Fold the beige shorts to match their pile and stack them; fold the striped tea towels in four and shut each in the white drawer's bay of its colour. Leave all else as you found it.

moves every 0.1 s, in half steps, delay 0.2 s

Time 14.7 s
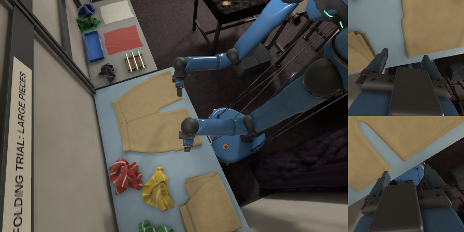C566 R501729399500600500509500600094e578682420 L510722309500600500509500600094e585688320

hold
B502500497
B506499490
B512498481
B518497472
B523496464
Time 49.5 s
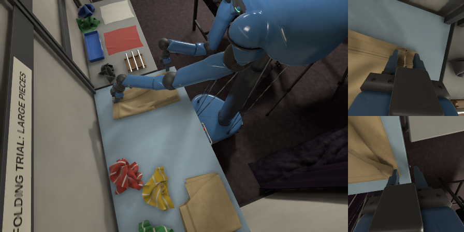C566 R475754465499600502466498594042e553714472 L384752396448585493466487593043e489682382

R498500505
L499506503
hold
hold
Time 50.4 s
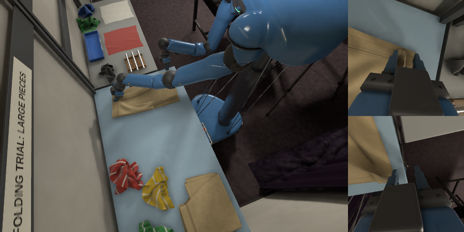C566 R474754467498600505466495594045e552714472 L383752399447585494467485593042e489681384

R500460496491498505500 L504466498503500494500
R501462490493500504500 L504468495503500494500
R501472486496500505500 L508474493503500494500
R501482481497500504500 L511482492503502494503
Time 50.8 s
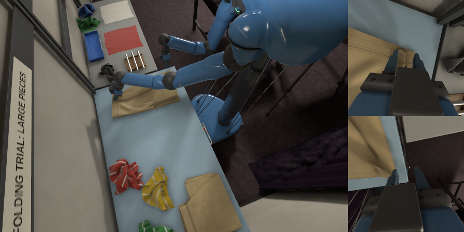C566 R474747467496600499466499594045e552714473 L384747399450587497466484593042e490683383

R501490477499500503500 L516492491505502493500
R501494472 L519494490505504493500
R501496468502500504500 L525494487506504494500
R500494462 L531494486506504494500
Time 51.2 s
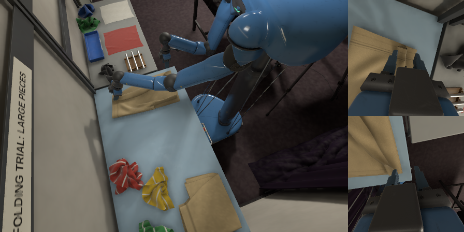C566 R475743462493600498465500594045e553714472 L387744397455589500467483593045e491685381

R500494454502500504500 L536494483506506494500
R500496450505500504500 L539496479506506494500
R501498447506500506500 L542498477508506493500
R503498442507500505500 L547498477509508495500
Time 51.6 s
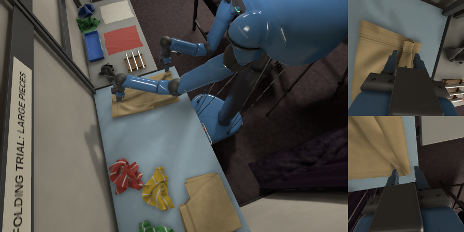C566 R475742453490600500466497594045e552713470 L394742393458591506470480593045e496690377

R502498437509500504500 L549498473510508497500
R501498434509500504500 L554500473510508497500
R501498434509500504500 L553500471507508496500
R502498440511500503500 L549500473505508497500
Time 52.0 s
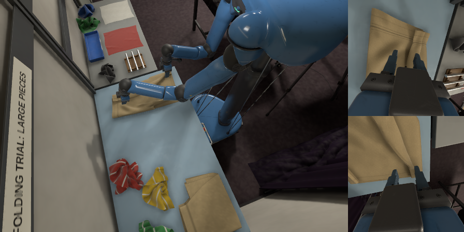C566 R475742440487599507466489593045e551713467 L404742388462591515474474593045e505698372

R502498449511500503500 L543500479506508499500
R501500461506498503500 L531500486506506499500
R500500475504498503500 L518500490
L509500495
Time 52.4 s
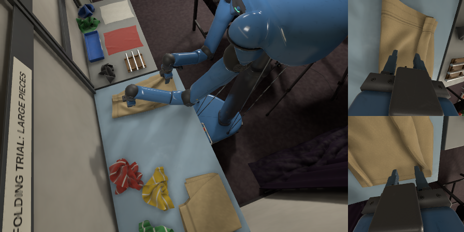C566 R475742427484598515466481592045e548712461 L415742383464591522480470593045e514704368

R501500497
hold
hold
R496500505499498498504 L497498506497500499507
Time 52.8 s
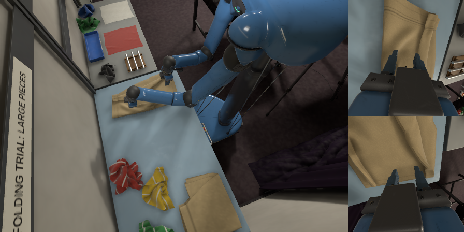C566 R475742425483597516466479592045e547711459 L417742382464591523480469593045e516705367

R491500509498496496508 L492498515494502501514
R483500514496492493500 L489500526488502502500
R476500520494490489512 L485502535483500502513
R473500521492488489500 L481500540481500503500
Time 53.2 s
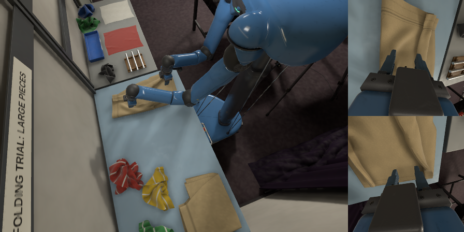C566 R474742426484598514463481591045e547711459 L415742384464591520481472594059e515704368

R473504521492486489505 L482500542481500503507
R475504521493486490500 L482502539481500503500
R478504519493488490504 L483502536484502504507
R482506517493488492500 L487504530486502503500
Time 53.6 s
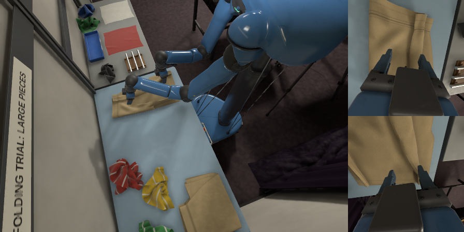C566 R468742430492599507453490588062e541710460 L411742393462592507481485597073e511702374

R483508514494490494500 L489504526488502502500
R486510512494492494500 L492506523489500501500
R489510508495494496500 L492506518492500502500
R492512507496496497500 L495508512494502501500
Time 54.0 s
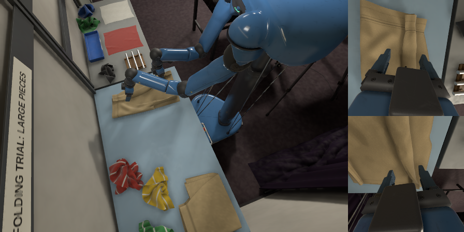C566 R464744434498600502446497584066e537708461 L408743399461592497483496598080e508699380

R495512503 L498510508
R498518501500498500500 L497514504498500501500
R500524500 L500522500
R500530500 L500528500
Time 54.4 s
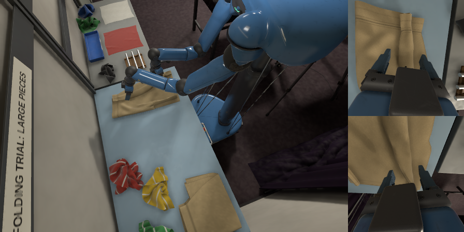C566 R462747435500600500443500582066e535708462 L407746402460592494483500599080e507698382

R500530500 L502532499
R500524500 L500524500
R500514500 L500514500
L500504500
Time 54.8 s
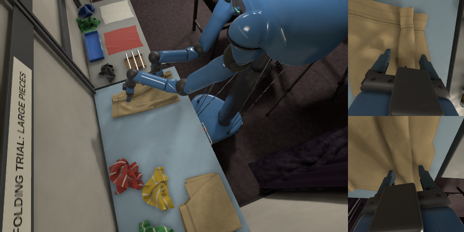C566 R462754435500600500443500582066e536708462 L407752402460592493483500599080e507698382

hold
R503500501 L502500499
hold
R500500500
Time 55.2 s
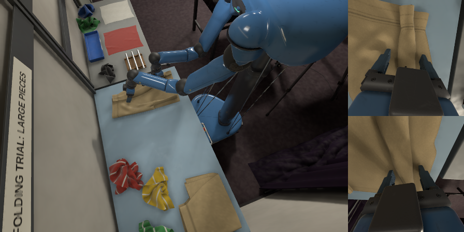C566 R462755435500600500443500582066e536708462 L407753402460591493483500599080e507698382

hold
R499500503 L499500503
R498500505 L499498507
R498500508 L498498513
R496498514 L494500519
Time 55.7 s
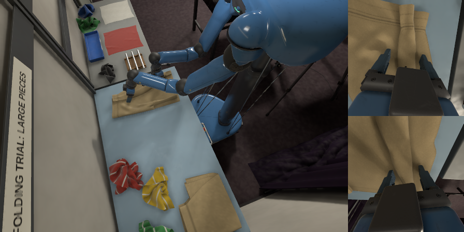C566 R462755435500600500443500582066e536708462 L407753402460591493483500599080e507698382

R493498520 L493500524
R491500521 L493500529
R491500521 L491498530
R492500523 L491498530
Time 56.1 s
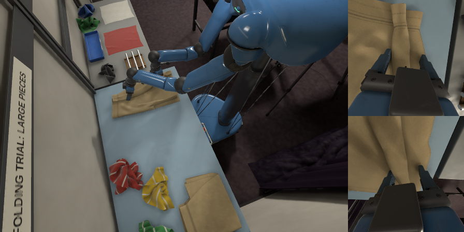C566 R461755439500600500443500582066e536708463 L406753407460591493483500599080e505696384

R492500523 L492498532499500503500
R492498523 L492500532
R490498524 L493500529
R489500522 L491498530
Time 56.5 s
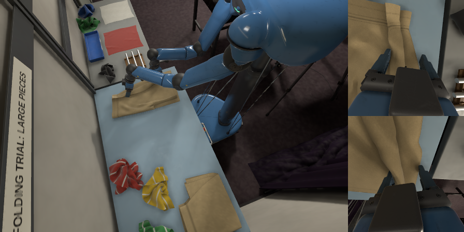C566 R459755444500600500443500582066e535708465 L404753414459591493483500599080e502693388

R491500521 L492500532
R492500523 L491498530
R492500523 L491498530
R492500523 L493500529
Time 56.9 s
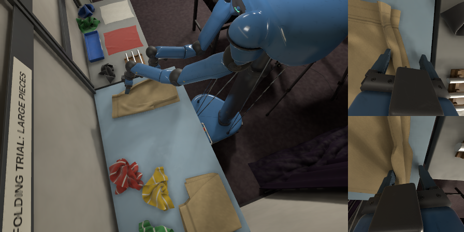C566 R456755449500600500443500582066e534708466 L401753420459591493483500599080e498688392

R493500520 L492500527501500502500
R493500517 L493498524
R494498515 L497498520
R496498509 L498498513
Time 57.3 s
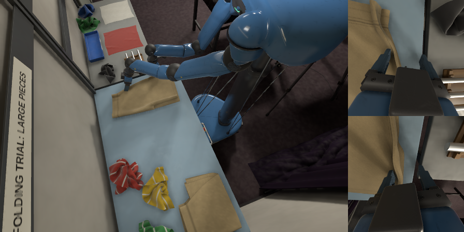C566 R454755453500600500443500582066e532707467 L399753426459591493483500599080e494683397

R498500505 L498500505
hold
L500500500
hold
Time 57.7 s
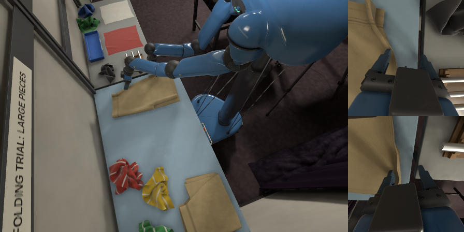C566 R454755455500600500443500582066e532707468 L399753429459591493483500599080e493679399

hold
R500494500500498500500 L502494499500498500500
R502488499500496500500 L504488498502494499500
R501480497500494500500 L504480495504490495500
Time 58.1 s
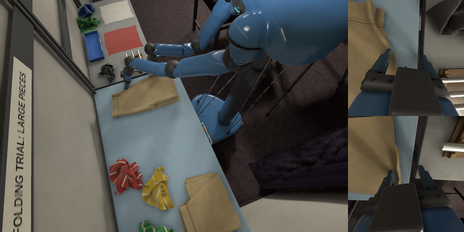C566 R454755455500600500443500582066e532707468 L399753429459591493483500599080e492679399

R501472497502490499500 L505470493506488494500
R500466496502488499500 L508464489508484493500
R501468493500486500500 L510466485510480493500
R501478493500482500500 L515476481511476492500
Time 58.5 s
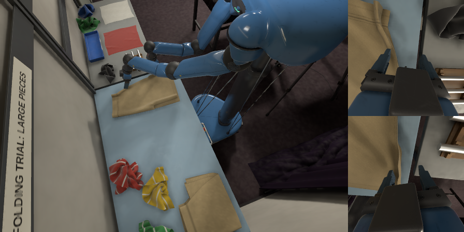C566 R454749455500600500437500578066e531706467 L400747427463593493473496596080e494681397

R501488493500480500500 L521486475511474492500
R498492492500480500500 L525490471510472493500
R497494490499478498500 L531492465509472491497
R496496488499478498500 L535494460509472491500
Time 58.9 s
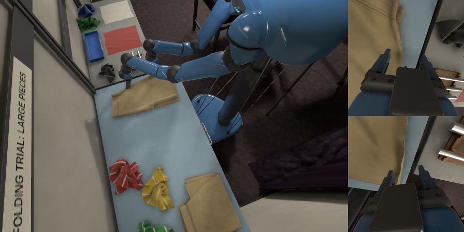C566 R453745453500600500426500568066e530706467 L404743422469595495454490588080e496686393

R495496487500478500500 L540496456507470492500
R495496487501478502500 L543496454507470492500
R495496487500476500503 L545496453505470493500
R494498485500476500500 L545496453505470493500
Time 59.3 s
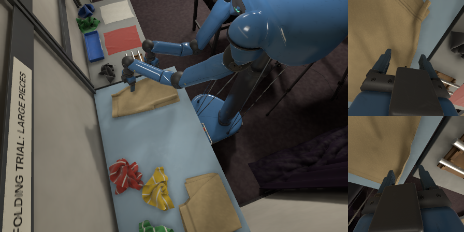C566 R453745450500600500417500556066e529705466 L412742414476597495437489577077e500691389

R494498485500478500500 L544498456505470493500
R492498486500478500500 L544498456505468493500
R492498486500476500500 L544498460505468493497
R491498484500476500500 L541500466506470494500
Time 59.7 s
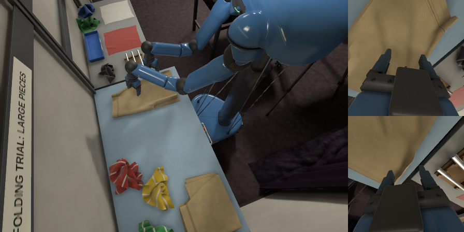C566 R451744447500600500408500540069e527704465 L422741404482598494420489559077e507698384

R491500484500476500500 L538500470506470494500
R491500484498478501500 L536502474506468494500
R489502483498478501503 L535504476505468493500
R488502482500476500500 L536506478505470493500
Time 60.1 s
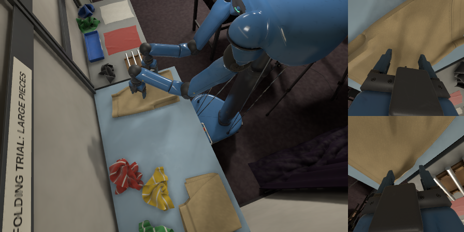C566 R449744444501600500402500522069e525703463 L431741397487599495408490538074e513702379

R488504482500476500500 L536508478504470495500
R485504481500478500500 L535510481504468495500
R485504481500478500500 L533512482503470494497
R485506481500478500500 L534512484503472494500
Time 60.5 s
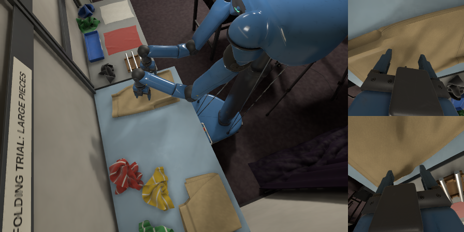C566 R447745440501600500400501504072e522701461 L439743392492600497401493514074e518705376

R484508484500480500500 L532512487504472495500
R485506485500482500500 L528512489503474496500
R487506484498484501500 L525510491502478495500
R488504486499486503500 L521510493502482495500
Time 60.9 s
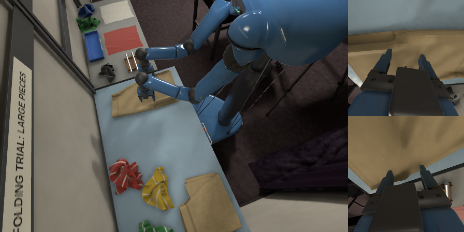C566 R443747436501600500401501488072e519699459 L447745389497600499400497492074e523708374

R493504490500488500500 L516508496501484497500
R494502494500492500500 L511506499500490500500
R497500495 L506502499500494500500
hold
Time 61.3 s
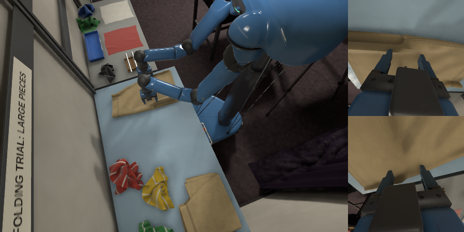C566 R441748433501600500402501478072e516697457 L451747387500600500402500478071e526709373

hold
L501500502
hold
L500500500
hold
R498504501 L500504500
R498512501500498500500 L501510502
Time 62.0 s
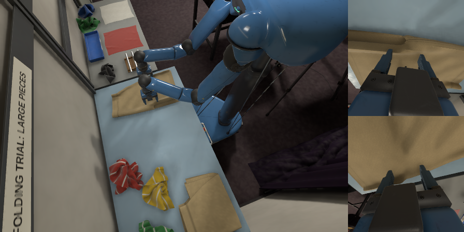C566 R441748433500600500403500477072e516696457 L451748387500600500403500477071e527710373

R499516503 L499518503
R499520503 L497522504
R499522503 L499522503501502497500
R498518501 L499518503
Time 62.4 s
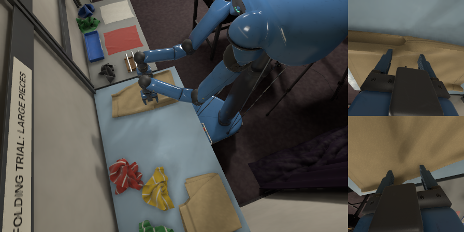C566 R440751433500600500403500477072e516696457 L451751388500600500403500477071e528710373

R498512501 L498512501500500500500
hold
hold
hold
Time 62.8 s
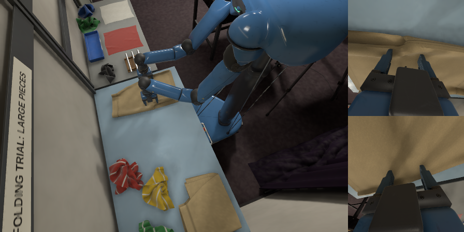C566 R440754433500600500403500477072e516696457 L451754388501600500403501477071e527710373

hold
L500500500
R500504500 L500502500
R500508500 L500506500
R500508500 L500506500
R500508500500500500493 L500506500500500500493
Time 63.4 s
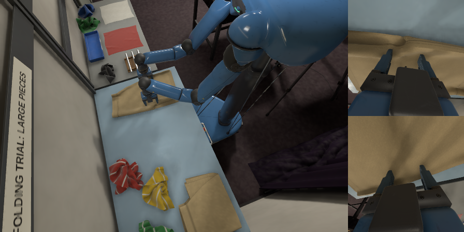C566 R440755433500600500403500477072e516696457 L451754388501600500403501477071e527710373

hold
L500504500
R500508500500500500504 L500506500500500500504
hold
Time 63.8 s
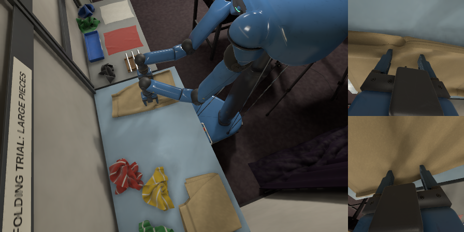C566 R440755433500600500403500477072e516696457 L451755388500600500403500477071e527710373

hold
R503508501500500500494 L500506500500500500495
hold
L500506500500500500494
